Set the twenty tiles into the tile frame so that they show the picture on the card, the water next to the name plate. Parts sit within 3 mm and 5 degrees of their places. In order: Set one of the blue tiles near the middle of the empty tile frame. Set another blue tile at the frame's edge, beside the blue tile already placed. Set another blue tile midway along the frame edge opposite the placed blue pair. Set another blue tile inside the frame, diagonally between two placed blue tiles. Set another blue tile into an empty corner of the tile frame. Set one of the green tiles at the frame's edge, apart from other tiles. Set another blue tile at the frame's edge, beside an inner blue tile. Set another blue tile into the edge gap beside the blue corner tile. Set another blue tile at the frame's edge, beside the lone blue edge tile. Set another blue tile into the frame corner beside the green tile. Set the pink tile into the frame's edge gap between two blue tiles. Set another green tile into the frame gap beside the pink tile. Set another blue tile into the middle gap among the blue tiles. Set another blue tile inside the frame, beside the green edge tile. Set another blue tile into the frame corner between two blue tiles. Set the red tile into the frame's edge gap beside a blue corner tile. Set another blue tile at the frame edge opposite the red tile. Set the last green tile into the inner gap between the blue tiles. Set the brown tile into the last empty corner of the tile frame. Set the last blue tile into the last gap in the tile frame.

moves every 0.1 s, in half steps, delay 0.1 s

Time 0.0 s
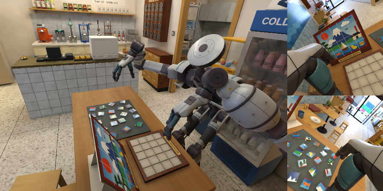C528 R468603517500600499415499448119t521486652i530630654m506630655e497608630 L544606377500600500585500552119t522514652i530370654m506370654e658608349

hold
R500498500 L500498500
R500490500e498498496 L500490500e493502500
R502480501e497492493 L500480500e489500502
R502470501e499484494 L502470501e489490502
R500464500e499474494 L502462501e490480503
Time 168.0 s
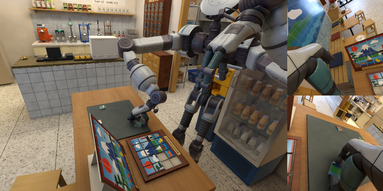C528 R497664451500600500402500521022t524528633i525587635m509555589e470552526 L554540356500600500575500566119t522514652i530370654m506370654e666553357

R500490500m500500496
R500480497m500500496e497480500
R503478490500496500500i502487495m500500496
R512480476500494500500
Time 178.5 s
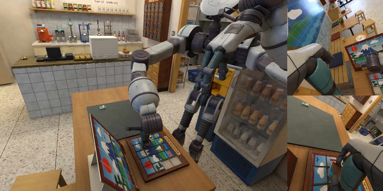C528 R512655402500600500519500598023t524528634i525586635m509556579e500564475 L554540356500600499575500566119t522514652i530370654m506370654e665553357

R583502451498564499500
R582502450498566499500
R581504452498564499500
R580508453498562499500
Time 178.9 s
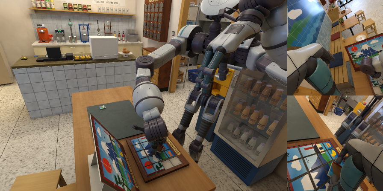C528 R529655391499600500563500578023t524528634i525586635m509556579e507570470 L554540356500600499575500566119t522514652i530370654m506370654e666553357

R574514454498558499500e516536502
R561514462497548498500
R547516472497538498500
R528510481497526498500
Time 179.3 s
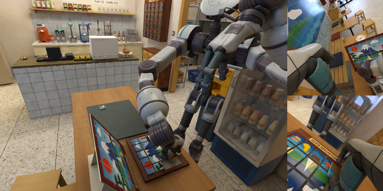C528 R545658382499600501589500545023t524528634i525586635m509556579e510576470 L555540356500600500575500566119t522514652i530370654m506370654e666553357

R517506490498514499500
hold
R503502500
R500502500498500499500
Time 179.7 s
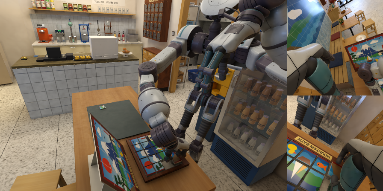C528 R547659381499600501592500540023t524528634i525586635m509556579e510577470 L554540356500600499575500566119t522514652i530370654m506370654e666553357

hold
hold
R502506501
R503512500500502500500
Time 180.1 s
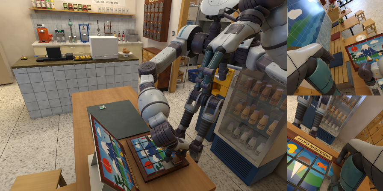C528 R547659381500600500592500540023t524528634i525586635m509556579e510577471 L554540356500600500575500566119t522514652i530370654m506370654e666553357

R503512500
R500508500
R500508500
R500508500
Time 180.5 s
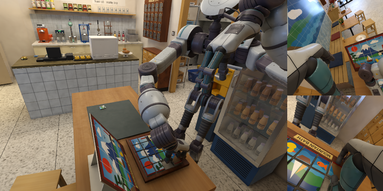C528 R547662381500600500592500539023t524528634i525586635m509556579e511579470 L554540356500600499575500566119t522514652i530370654m506370654e666553357

R500506500
R499506502t500511496i501490497
Rt500504499i501497499
R500504500t500499500i500500499
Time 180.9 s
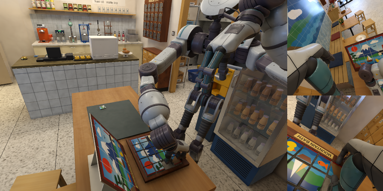C528 R547663381500600500592500539023t524528634i525587636m509556579e511579470 L554540356500600499575500566119t522514652i530370654m506370654e666553357

Ri500501499
Rt500498500i500501500
Rt500498500i500502500
Rt500496500i499505500m500499506
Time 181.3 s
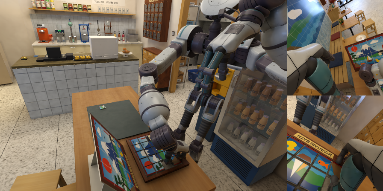C528 R547663381500600500592500539025t524526634i525588635m509556579e511579470 L554540356500600500575500566119t522514652i530370654m506370654e666553357

Rt500498500m500500507
Rm500500507
R500490500t500500499m500500507
R499480502m500500506
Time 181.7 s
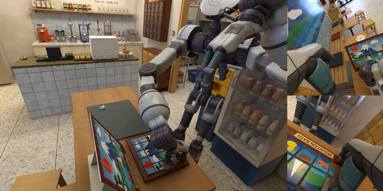C528 R547663381500600500592500539029t524524634i524592635m509555587e511579470 L554540356500600500575500566119t522514652i530370654m506370654e666554357

R490478507m500499505
R482484519
R465484536500498500500m500500502
R446480552
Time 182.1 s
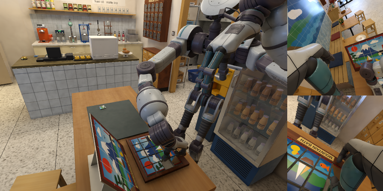C528 R542658386499600500592501540029t524524633i524592635m509554593e505577475 L555540356500600500575500566119t522514652i530370654m506370654e666554357

R426484570500498500500
R413490585501496498500
R406496591
R406498591501496498500
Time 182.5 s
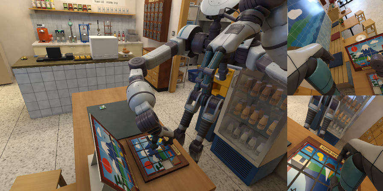C528 R526656402499600499591501541029t524524633i524592635m509555593e491574492 L554540356500600500575500566119t522514652i530370654m506370654e666554357

R406500591
R406500591503496500500
R406500591
R406500591501496498500
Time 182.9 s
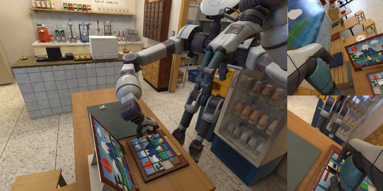C528 R503655424500600499590501544029t524524633i524592635m509555593e480572511 L554540356500600500575500566119t522514652i530370654m506370654e666553357

R406500591
R406500591503496500500
R408500589
R408498589502498501500e479478571
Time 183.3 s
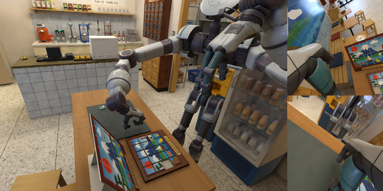C528 R486655441500600499589500546029t524524633i524592635m509555593e473570528 L554540356500600500575500566119t522514652i530370654m506370654e666553357

R408498589502496501500e480478569
R408498589e485482566
R411504591503496500500e489488564
R408498589e492484560
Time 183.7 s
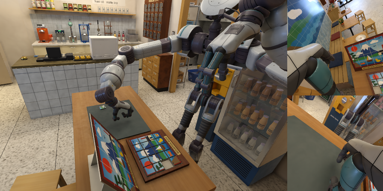C528 R466655460500600499588500548029t524524633i524592635m509555593e470566543 L554540356500600500575500566119t522514652i530370654m506370654e666553357

R408500589502496501500e494486554
R408500589e494486550
R408500589502496501500
R408502589
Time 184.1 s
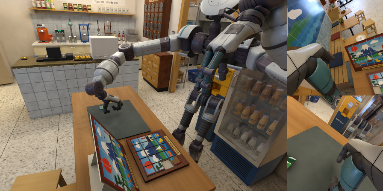C528 R444655482501600499586500551029t524524633i524592635m509555593e468563555 L554540356500600499575500566119t522514652i530370654m506370654e666553357

R413506585502498501500
R419512580502496501500
R432516565
R449518547
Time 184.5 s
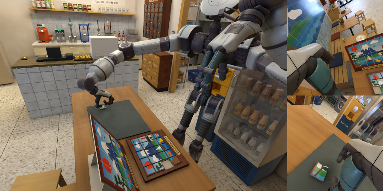C528 R429657497501600500585499552029t524524633i524592635m509555593e469563560 L554540356500600499575500566119t522514652i530370654m506370654e666553357

R468514529
R484508516
R495504504
hold
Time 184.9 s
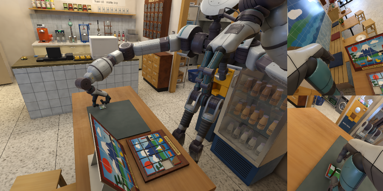C528 R424659502500600500585500552029t524524633i524592635m509555593e469564560 L554540356500600499575500566119t522514652i530370654m506370654e666553357

hold
R500500500
R500502500
R500508500
R500516500
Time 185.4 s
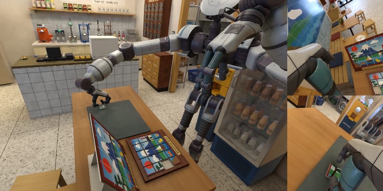C528 R424659502500600500585500552029t524524633i524592635m509555593e469564560 L554540356500600499575500566119t522514652i530370654m506370654e666553357

R501518498
R501514498t500502500i500498500
R500508500t500505500i501495500
R499506502
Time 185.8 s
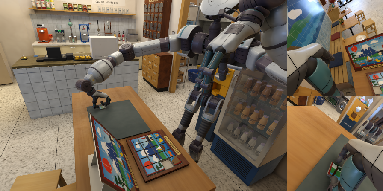C528 R424663501500600500585500552028t524525633i525591635m509555593e469566559 L554540356500600499575500566119t522514652i530370654m506370654e666553357

Rt500504500i501495500
R500502500t500503500i500495500
Rt500499500i500499500
R500502500t501505499i501494498m500500497
Rt501510497i502490496m500499496
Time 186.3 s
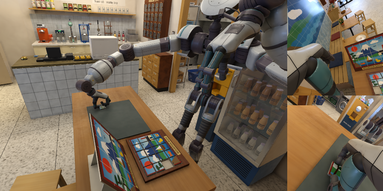C528 R424663502500600500585500552023t524528633i525587635m509555592e469566559 L554540356500600500575500566119t522514652i530370654m506370654e666553357

Rt501512497i502488496
R500500500t501513496i502487495m500500496
R500490500m500500496
R501480498m500500496
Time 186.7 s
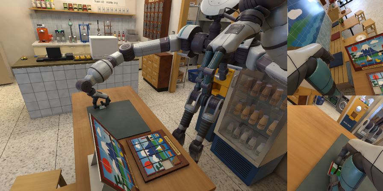C528 R424662502500600500585500552022t525528634i526587635m509554586e469566559 L554540356500600500575500566119t522514652i530370654m506370654e666554357

R507476490498494499500m500500496
R517482480498486499500
R534482463500474500500m500500496e498482486
R549480444500462500500
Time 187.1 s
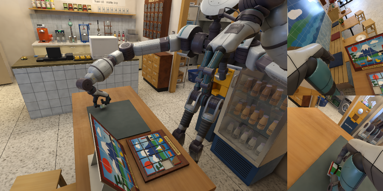C528 R428658497500600499579500561022t525528634i526587635m509554583e469563559 L554540356500600499575500566119t522514652i530370654m506370654e666553357

R566482424500450500500m500501497
R578492413501442498500
R584496405503436500500
R583496404500436500500e500476424
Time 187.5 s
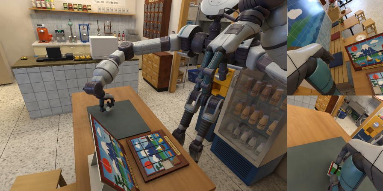C528 R444656479500600500548500588023t525528634i526587635m509555580e468561548 L554540356500600500575500566119t522514652i530370654m506370654e666553357

R584498405500436500500e501464415
R583496407500436500500e506474416
R584498405500436500500e512478413
R584498405500436500500e517466404
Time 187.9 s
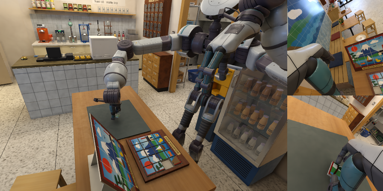C528 R462656459500600500501500600023t525528634i526587635m509555580e470555530 L554540356500600500575500566119t522514652i530370654m506370654e665553357

R583496404500436500500e521466405
R585500408501436498500e525482412
R586500406498436499500
R583496404498436499500
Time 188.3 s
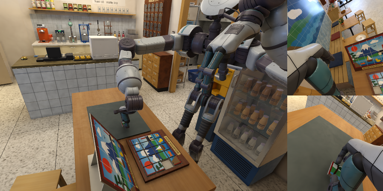C528 R482655436500600500449500586023t525528634i526587635m509555580e475550510 L554540356500600500575500566119t522514652i530370654m506370654e665553357

R583496407500436500500
R584498405500436500500
R584500405498436499500
R584500405498436499500e538498436
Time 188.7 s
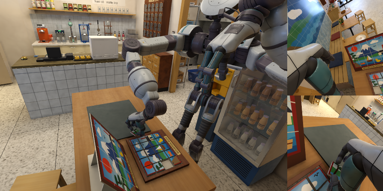C528 R500655415500600501415500552023t525528634i526587635m509555580e484548493 L554540356500600500575500566119t522514652i530370654m506370654e665553357

R584498405497436500500e539498442
R584498405496436499500
R583498407497436498500
R583502407498436499500
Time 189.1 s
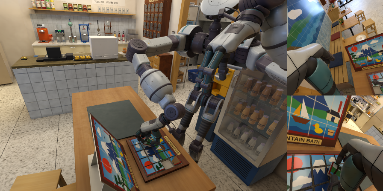C528 R516655397500600501401500512023t525528634i526587635m509555580e493547480 L554540356500600499575500566119t522514652i530370654m506370654e666553357

R579506409497438500500
R573510414497442498500
R560516430497452498500e522528479
R545516446497464498500e513540492
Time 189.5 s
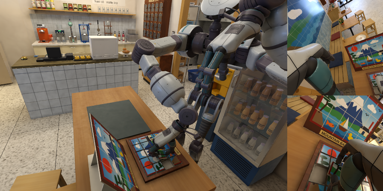C528 R532657379500600502405500470023t525528634i526587635m509555580e502548470 L555540356500600499575500566119t522514652i530370654m506370654e666553357

R528514468497478498500e508528496
R513506482496488499500
hold
R500502500498500499500
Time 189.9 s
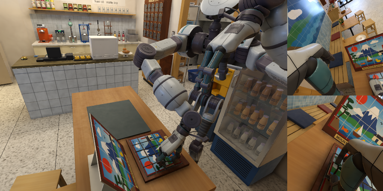C528 R536659375500600501409500459023t525528634i526587635m509555580e503551469 L554540356500600499575500566119t522514652i530370654m506370654e666553357

R498498499
hold
hold
hold
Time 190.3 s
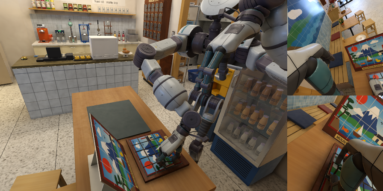C528 R536659375500600500409500460023t525528634i526587635m509555580e503551469 L554540356500600500575500566119t522514652i530370654m506370654e666553357

R500506500
R502512501
R502512501
R500508500
R500506500
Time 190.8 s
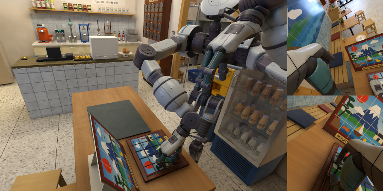C528 R536661375500600500408500460023t525528634i526587635m509555580e503553469 L554540356500600500575500566119t522514652i530370654m506370654e666553357

R500504500t500510497i501490497m500500499
R500502500t500503499i500497499
R500502500t500499500i500501500m500500501
Rm500500501
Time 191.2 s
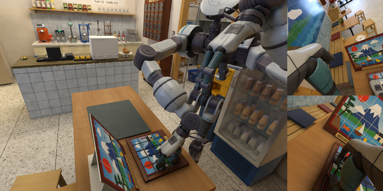C528 R536661375500600500408500460023t525528634i525587635m509555579e504553469 L554540356500600499575500566119t522514652i530370654m506370654e666553357

Rt500498500i500502500
Rt500497500i500503500m500499503
Rt500497500i499504500m500499507
Rm500499509
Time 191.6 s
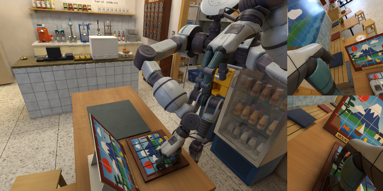C528 R536662375500600500408500460026t525526634i525590635m509555582e504553469 L554540356500600500575500566119t522514652i530370654m506370654e666553357

Rm500500508
R500490500t499497503i499503503m500500505
R499480502500498500500t497494509i498506509m500500503
R497476508t496491514i498507513
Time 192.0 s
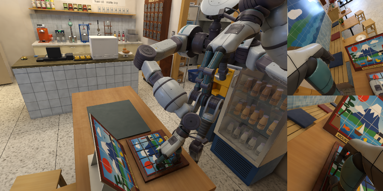C528 R536660375500600500409500460030t524523636i524594637m509554591e503552469 L554540356500600500575500566119t522514652i530370654m506370654e666553357

R495476521t498491514i499506514m500500501
R492466539t500491510i499509510
R488452558t502489506i500507505
R481444582t502492502i499508501
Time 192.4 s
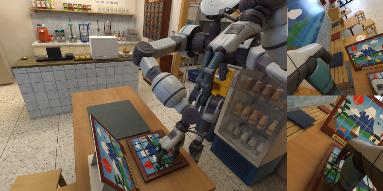C528 R535654381500600500409500459049t522511652i522605654m509554592e497546475 L554540356500600500575500566119t522514652i530370654m506370654e666553357

R477440601t500496500i500505500
R475440612
R476444613t498499500
R476446613503502500500
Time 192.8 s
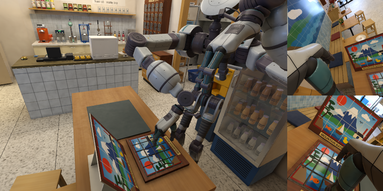C528 R531641402500600499409499459057t522505653i522611654m509554592e484535491 L554540356500600500575500566119t522514652i530370654m506370654e666553357

R478446611
R476444613
R476446613
R476452610
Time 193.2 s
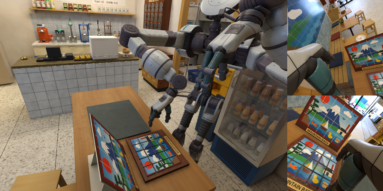C528 R526629426500600499409499459058t521504653i522611654m509554592e475525512 L554540356500600500575500566119t522514652i530370654m506370654e666553357

R478460604
R481474589
R485484570e488480565
R490494545
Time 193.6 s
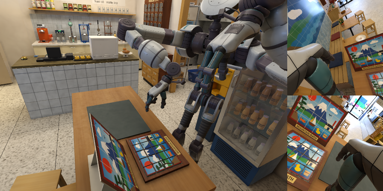C528 R522621447500600499409500459058t521504653i522611654m509554592e470520531 L554540356500600500575500566119t522514652i530370654m506370654e666553357

R495496524
hold
R499500502
hold
